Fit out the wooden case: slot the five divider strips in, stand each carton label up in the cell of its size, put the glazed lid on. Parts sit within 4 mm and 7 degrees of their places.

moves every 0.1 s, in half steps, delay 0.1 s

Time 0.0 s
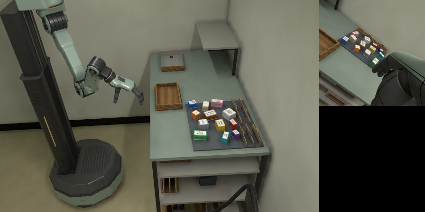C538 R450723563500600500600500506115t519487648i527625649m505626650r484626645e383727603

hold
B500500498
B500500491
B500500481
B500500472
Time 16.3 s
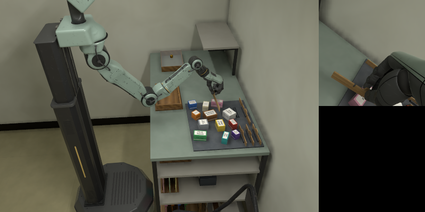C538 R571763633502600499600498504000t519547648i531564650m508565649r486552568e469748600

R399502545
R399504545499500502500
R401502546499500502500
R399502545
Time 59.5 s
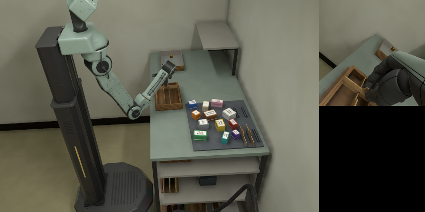C538 R499773674502599512491488599000t519548649i530566649m508565650r486552567e447769599

R502520501499500502500
R501512498499500502500
R501504498
R500500500
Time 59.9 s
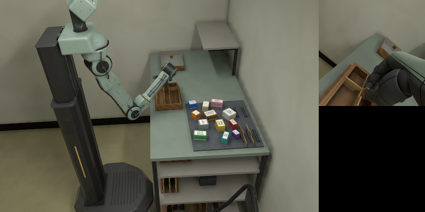C538 R499777674500599511491489599000t519548649i530566649m508565650r486552567e446769598

hold
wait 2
R500500500t500507498i500496499m500496499
R500502500t499500500i500499500m500499500
Rt500499500i500501500m500501500
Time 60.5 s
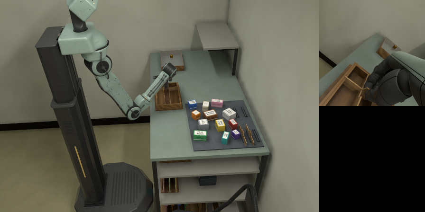C538 R499777674500599511491489599000t519548649i530566649m508565650r486552567e446769598

R500502500
Rt500500499i500501499m500501499
R500498500t500499500i500502500m500501500
R500480500500502500500t500495500i500506500m500506500r500500501
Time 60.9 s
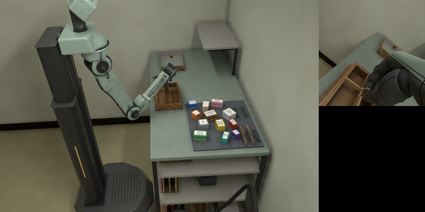C538 R499777674500599511491489599002t519546649i530567649m508566650r486552567e446769598

R502460501501506498500t500491500i500508501m500507500r500498505
R503460499501522496500t501494500r500499506
R504472500502538494500i500502501r500499506
R508480495503546493500r500499506
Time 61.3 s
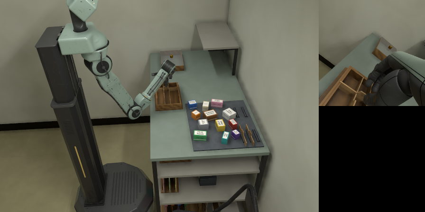C538 R500770674503599512503488599016t519539649i530575650m508573650r486551572e445769598

R516482491504552491500r500498505
R521488489502556490500r500498505
R524490488499558491500
R526492487497560490500
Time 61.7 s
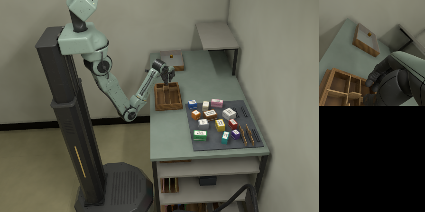C538 R503767672513599511536485592016t520539649i530574650m508574650r486549578e439771596

R530494483495562492500
R532496482495562492500
R537496482494562493500
R539494481493562495500
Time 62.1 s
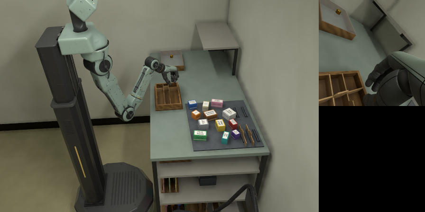C538 R510765668521598500573484566016t520538649i530574650m508574650r486548580e435772599

R544494480493562497500
R548494475492562499500
R552494470493562502500
R558494464494562504500
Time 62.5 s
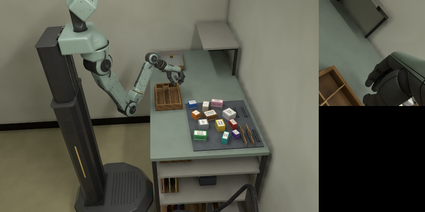C538 R521764661518597485597485521016t520539649i530574650m508574650r486548580e442767610

R568494455496562505500
R581494443500558506500
R591494430503554508500
R594494420508542507500
